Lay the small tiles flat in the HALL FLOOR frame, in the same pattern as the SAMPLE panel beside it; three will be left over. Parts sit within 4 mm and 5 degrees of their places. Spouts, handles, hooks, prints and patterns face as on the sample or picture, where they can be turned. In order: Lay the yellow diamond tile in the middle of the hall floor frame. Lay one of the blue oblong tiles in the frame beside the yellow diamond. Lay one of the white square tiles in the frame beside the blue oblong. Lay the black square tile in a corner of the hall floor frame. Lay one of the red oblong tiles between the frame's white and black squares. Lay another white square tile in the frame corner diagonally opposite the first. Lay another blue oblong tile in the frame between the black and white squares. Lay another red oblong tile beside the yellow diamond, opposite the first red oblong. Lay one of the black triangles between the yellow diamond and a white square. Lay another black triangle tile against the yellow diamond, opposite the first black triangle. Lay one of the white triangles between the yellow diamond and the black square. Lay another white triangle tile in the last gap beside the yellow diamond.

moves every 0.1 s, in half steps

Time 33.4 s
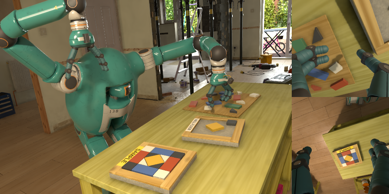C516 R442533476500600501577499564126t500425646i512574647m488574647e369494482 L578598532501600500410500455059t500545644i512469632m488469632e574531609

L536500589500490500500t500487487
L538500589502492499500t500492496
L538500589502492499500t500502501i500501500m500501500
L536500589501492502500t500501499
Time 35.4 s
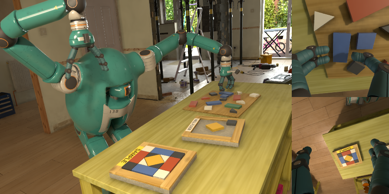C516 R442533476500600501577499564126t500425646i512574647m488574647e369494482 L610606611500600500425500434043t500531630i512471631m488471631e553524654

L500508500
L498516501500502500500
L498520501
L500520500
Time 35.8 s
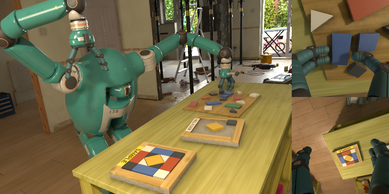C516 R442533476500600501577499564126t500425646i512574647m488574647e369494482 L610610611500600500425500434043t500531630i512471631m488471631e554525653

L500516500
L500512500
hold
hold
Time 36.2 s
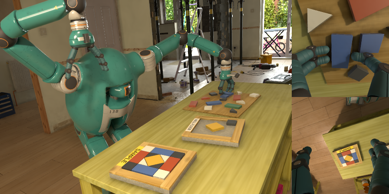C516 R442533476500600501577499564126t500425646i512574647m488574647e369494482 L610612611500600500425500434043t500530630i512471631m488471631e554525653

Lt500495500i500504500m500504500
Lt500494500i500505500m500505500
Li500505500m500505500
Lt500497500i500505500m500505500
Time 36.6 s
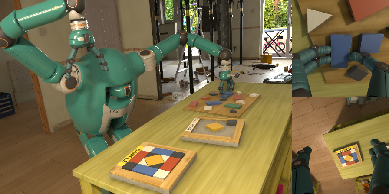C516 R442533476500600501577499564126t500425646i512574647m488574647e369494482 L610612611500600500425500434033t500526630i512475631m488475631e554525653

Lt500503500i500505500m500502500
Lt500501499i500501499m500501499
Lt500498498i500501499m500502499
hold
Lt500497499i500503499m500503499
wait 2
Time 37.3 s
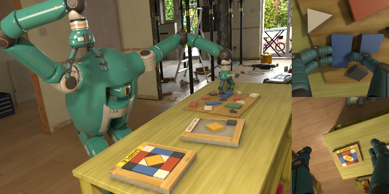C516 R442533476500600501577499564126t500425646i512574647m488574647e369494482 L610612611500600500425500434032t500526629i512477630m488477630e554525653

L500496500t500497500
L501488502
L501480502t500496499i500503500m500503500
L499476498t500496498i500503499m500503499
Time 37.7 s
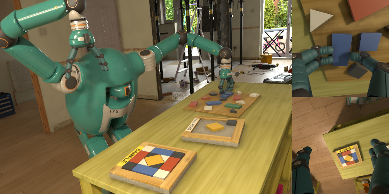C516 R442533476500600501577499564126t500425646i512574647m488574647e369494482 L610610611500600500425500434028t500524629i512479630m488479630e554525653

L493472481t500496499i500503500m500503500
L486468465500498500500t500498501i500502501m500502501
L488480472t500497501i500504501m500503501
L495494489500498500500t500497501i500504501m500504501
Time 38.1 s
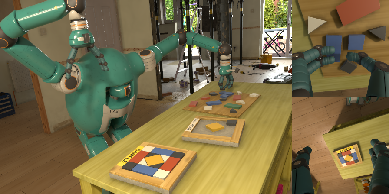C516 R442533476500600501577499564126t500425646i512574647m488574647e369494482 L608604606501600500425501434022t500521629i512482630m488482630e553524653

Lt500496500i500505500m500504500
Lt500496500i500505500m500505500
L500500500t500496500i500505500m500505500
Lt500497500i500505500m500505500
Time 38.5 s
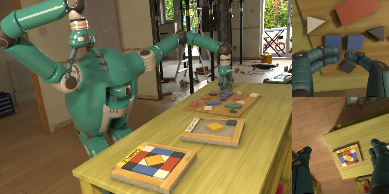C516 R442533476500600501577499564126t500425646i512574647m488574647e369494482 L608603606501600500426501433012t500516629i512487631m488486630e553524653

Lt500497500i500505500m500505500
Lt500496500i500505500m500505500
Lt500496500i500505500m500505500
Lt500501500i500496500m500496500
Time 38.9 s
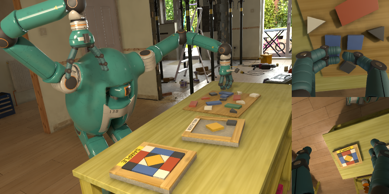C516 R442533476500600501577499564126t500425646i512574647m488574647e369494482 L608603606501600500426501433001t500512629i512494631m488493631e553524653

L501500504t500511500i500485500m500485500
L505500509t500519500i500479500m500482500
L507500517500502500500i500482500m500482500
L510500520m500489500
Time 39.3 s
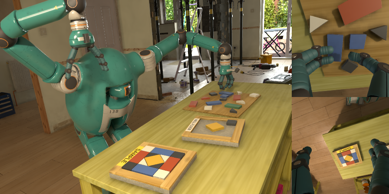C516 R442533476500600501577499564126t500425646i512574647m488574647e369494482 L609603608501600500425501434033t500527630i512476631m488477631e553524654

L509500518
L506500515
L505500509501502502500i500499500
hold
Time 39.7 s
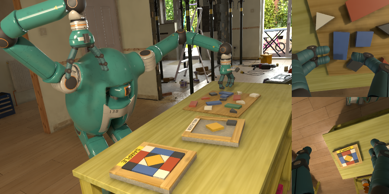C516 R442533476500600501577499564126t500425646i512574647m488574647e369494482 L610603611500600500425500434042t500530629i512471631m488471631e553524654

L500500500500500500500
hold
hold
L500504500
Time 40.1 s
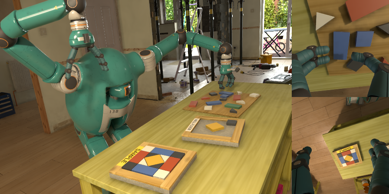C516 R442533476500600501577499564126t500425646i512574647m488574647e369494482 L610603611500600500425500434042t500530629i512471631m488471631e553524654

L500510500
L500512500
L500512500
L500510500
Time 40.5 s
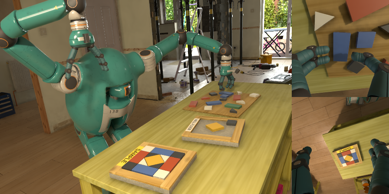C516 R442533476500600501577499564126t500425646i512574647m488574647e369494482 L610606611500600500425500434042t500530629i512471631m488471631e553524654

hold
hold
hold
L500506500
L500514500500498500500
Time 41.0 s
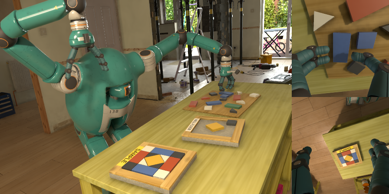C516 R442533476500600501577499564126t500425646i512574647m488574647e369494482 L610607611500600500425500434042t500530629i512471631m488471631e553524653

L500520500
L500520500
L502514499
L500510500
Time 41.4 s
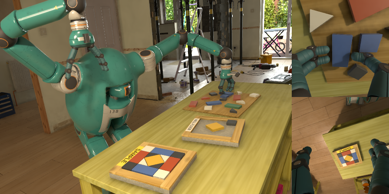C516 R442533476500600501577499564126t500425646i512574647m488574647e369494482 L610611611500600500425500434042t500530629i512471631m488471631e554524652

L500506500
L500502500
hold
Lt500495500i500504500m500504500
Lt500494500i500505500m500505500
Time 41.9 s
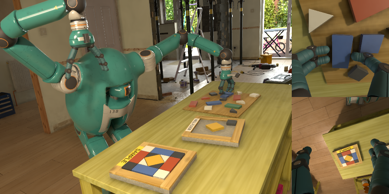C516 R442533476500600501577499564126t500425646i512574647m488574647e369494482 L610612611500600500425500434042t500530629i512471631m488471631e555525652

Li500505500m500505500
Lt500502500i500505500m500505500
Li500505500m500505500
Lt500501500i500501500m500501500
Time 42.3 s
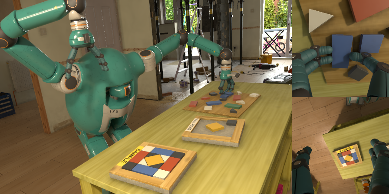C516 R442533476500600501577499564126t500425646i512574647m488574647e369494482 L610611611500600500425500434033t500528630i512478631m488477631e555525652

Lt500497499i500501499m500501499
hold
Lt500495499i500503499m500503499
hold
Li500504499
Lt500495498m500504499
Lt500494498i500505499m500505499
L500500500t500493497i500506498m500505498
L500496500
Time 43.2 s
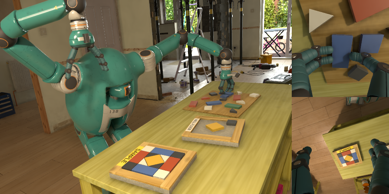C516 R442533476500600501577499564126t500425646i512574647m488574647e369494482 L610611611500600500425500434031t500526630i512478631m488478631e555525652

L500490500t500492497m500506498
L500480500
L499474498
L493468483
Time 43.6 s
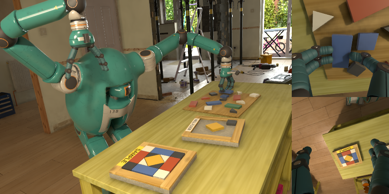C516 R442533476500600501577499564126t500425646i512574647m488574647e369494482 L610608611500600500425500434031t500526630i512478631m488478631e554524653

L485466463500496500500
L474470432500494500500
L463476407500492500500
L456482390500488500500
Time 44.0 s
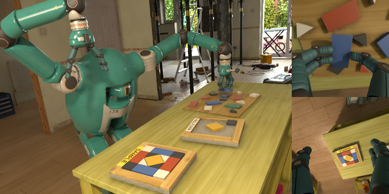C516 R442533476500600501577499564126t500425646i512574647m488574647e369494482 L603601594500600500429500429031t500526630i512478631m488478631e556524651

L452490385500488500500
L452496383500488500500
L453498380501488502500
L453498380501488502500
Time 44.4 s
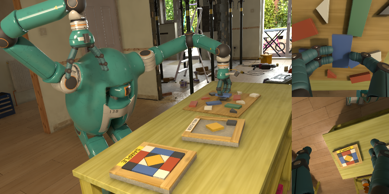C516 R442533476500600501577499564126t500425646i512574647m488574647e369494482 L593600568500600501436500423031t500526630i512478631m488478631e565528638

L451498381498488501500e538516416
L452498383498488499500e532510410
L454498382500488500500
L454504382500488500500
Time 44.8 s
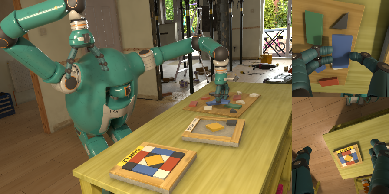C516 R442533476500600501577499564126t500425646i512574647m488574647e369494483 L582601541500600500443500418031t500526630i512478631m488478631e573532618

L454506382498488501500
L452508383498488501500
L455510386499488498500e495510389
L458510396499490498500
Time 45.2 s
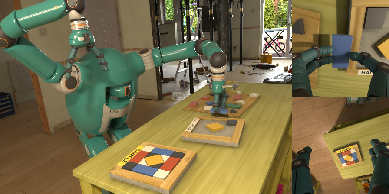C516 R442533476500600501577499564126t500425646i512574647m488574647e369494483 L572603515500600500451500413031t500526630i512478631m488478631e574536593

L464510412498492501500
L476508438498494501500
L485504461500496500500
L493502481
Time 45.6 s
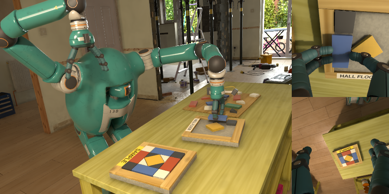C516 R442533476500600501577499564126t500425646i512574647m488574647e369494482 L567605504500600500454500411031t500526630i512478631m488478631e571538578

hold
L500498500498500499500
hold
hold
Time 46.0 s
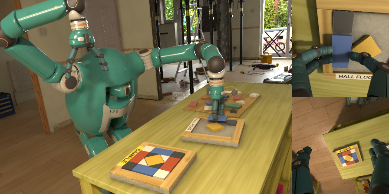C516 R442533476500600501577499564126t500425646i512574647m488574647e369494482 L567605503500600499455500411031t500526630i512478631m488478631e571538577

hold
L498502501
L496504501
L498504501
L500506500
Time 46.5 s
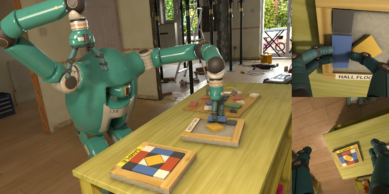C516 R442533476500600501577499564126t500425646i512574647m488574647e369494482 L566606503500600499455500411031t500526630i512478631m488478631e571539578

L500508500
L500510500
L500508500
L500506500502498499500
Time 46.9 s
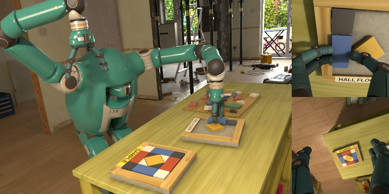C516 R442533476500600501577499564126t500425646i512574647m488574647e369494482 L566608503500600499455500411031t500526630i512478631m488478631e571540577

L500504500
L501502502500500500500
L501502502
hold
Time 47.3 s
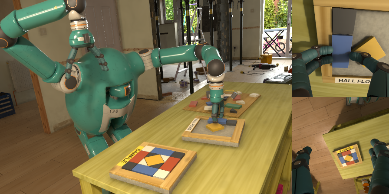C516 R442533476500600501577499564126t500425646i512574647m488574647e369494482 L566608503500600500455500411031t500526630i512478631m488478631e571540577

hold
Lt500496498i500503499m500503499
L500500500t500500501i500501500m500501500
Lt500502500i500498500m500498500
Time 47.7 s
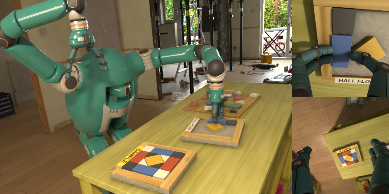C516 R442533476500600501577499564126t500425646i512574647m488574647e369494482 L566608503500600500455500411031t500526630i512478631m488478631e571540577

L500498500t500503500i500497500m500497500
L500494500t500504500i500496500m500496500
L500490500t500502500i500496500m500496500
L500482500t500500499i500498500m500498500
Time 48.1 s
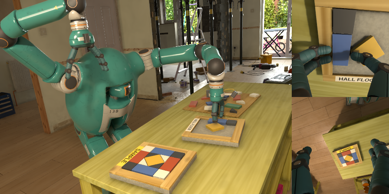C516 R442533476500600501577499564126t500425646i512574647m488574647e369494482 L567607503500600500455500411038t500529630i512474631m488474631e571540577

L501478502
L501478516t500499500
L502480537501498502500t500502500i500497499m500497499
L504484565501494502500t500502500
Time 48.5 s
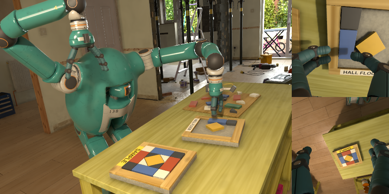C516 R442533476500600501577499564126t500425646i512574647m488574647e369494482 L567602509500600500456500410040t500529629i512472631m488472631e572537581

L505490590500492500500
L508494606500492500500i500499500m500499500
L507496612501492502500
L507504610501490502500
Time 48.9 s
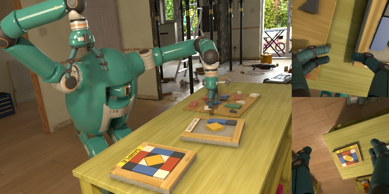C516 R442533476500600501577499564126t500425646i512574647m488574647e369494482 L568601532500600499462499407043t500531629i512471630m488471630e574534604

L506514609502490499500
L506520600502492499500
L504524586501494502500
L503522562501496502500
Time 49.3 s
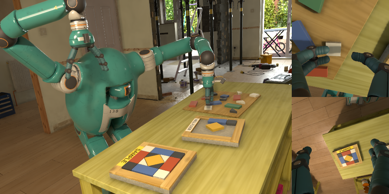C516 R442533476500600501577499564126t500425646i512574647m488574647e369494482 L569605553500600500468500405043t500531629i512471630m488471630e571532625

L502516537
L501508518
L501502504500498500500
hold
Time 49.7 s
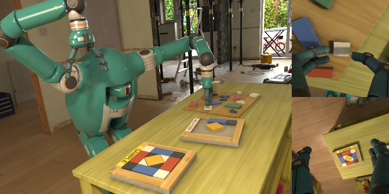C516 R442533476500600501577499564126t500425646i512574647m488574647e369494482 L570607557500600500469500405043t500531629i512471630m488471630e569531630

hold
L500506500
L499514498
L499520498
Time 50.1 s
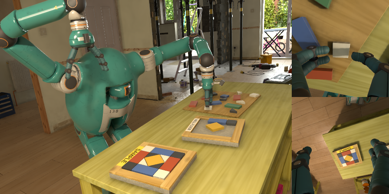C516 R442533476500600501577499564126t500425646i512574647m488574647e369494482 L570609556500600500469500405043t500531629i512471630m488471630e570531629

L500520500
L500516500
L500510500
hold
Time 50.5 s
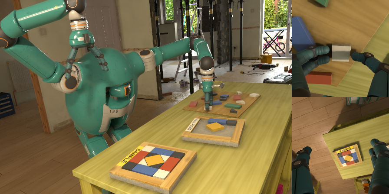C516 R442533476500600501577499564126t500425646i512574647m488574647e369494482 L570612556500600500469500405043t500531629i512471630m488471630e570532628

hold
Lt500495500i500504500m500504500
Lt500494500i500505500m500505500
hold
Lt500497500i500505500m500505500
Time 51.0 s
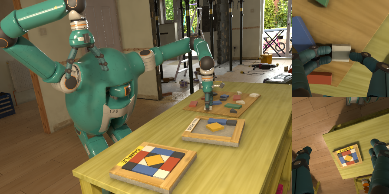C516 R442533476500600501577499564126t500425646i512574647m488574647e369494482 L570612556500600500469500405034t500526629i512475630m488475630e570532628

Lt500498500i500505500m500505500
Lt500498500i500505500m500505500
Lt500500499i500501499m500501499
Lt500497498i500502499m500502499
Lt500495497i500504498m500504498
hold
Lt500493497i500506498m500506498
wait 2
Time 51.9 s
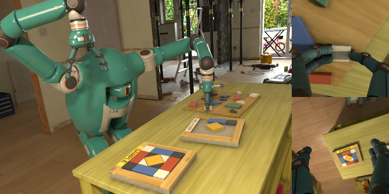C516 R442533476500600501577499564126t500425646i512574647m488574647e369494482 L570611556500600500469500405031t500526630i512478630m488478630e570532628

L500496500
L500488500
L500480500
L499476498
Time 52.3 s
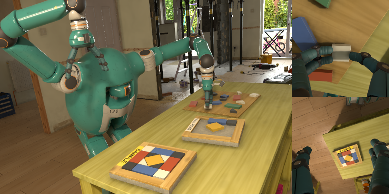C516 R442533476500600501577499564126t500425646i512574647m488574647e369494482 L570609556500600500469500405031t500526630i512478631m488478631e570532629

L496470485500502500500
L489466468500504500500e506490471
L479470442500506500500e515498444
L473476420502508499500e521510421
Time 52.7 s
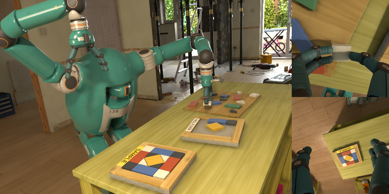C516 R442533476500600501577499564126t500425646i512574647m488574647e369494482 L566602547500600500465500406031t500526630i512478631m488478631e571531623

L468486409502508499500e519510407
L465490402500508500500
L465498400500508500500
L465508402500510500500
